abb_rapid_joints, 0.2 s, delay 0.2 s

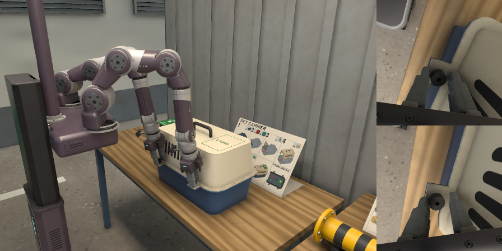R joints 35 34 47 94 -62 -10 91, 365 -364 167, 22 3 -98, 87 44 21, 33. L joints -50 67 -8 110 108 -10 -138, 355 -103 165, 20 1 -98, 96 19 20, 33. Torso joints 888. Base. Camera -288 -1182 780, 57 75 -33, 80 -61 0
T_ROB_R: MoveAbsJ [35.3,34.4,46.6,93.8,-62.1,-9.6,91.0], vmax, fine, tool0;
T_ROB_R: g_MoveTo 33.2;
T_ROB_L: MoveAbsJ [-49.7,67.1,-7.7,110.3,108.2,-9.7,-138.1], vmax, fine, tool0;
T_ROB_L: g_MoveTo 32.9;
Set_torso [888.2];
Set_base [0.0,0.0,0.0];

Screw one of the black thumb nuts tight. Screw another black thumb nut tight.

T_ROB_R: MoveAbsJ [35.6,29.9,54.4,87.5,-87.3,-9.2,65.4], vmax, fine, tool0;
T_ROB_L: MoveAbsJ [-49.9,64.8,-3.6,108.1,110.9,-10.2,-90.3], vmax, fine, tool0;
Set_base [-0.1,0.0,0.0];
